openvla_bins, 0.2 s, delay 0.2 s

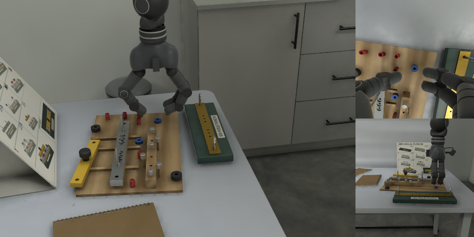R -48 -18 1100, 3 88 48, 99 -9 9, 40, tips 0 -38 164, 15 25 160, -15 25 160. Camera 553, -3 -88 -48

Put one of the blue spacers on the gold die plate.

128 128 128 128 128 128 41 128 129 128 128 128 128 128 128 128
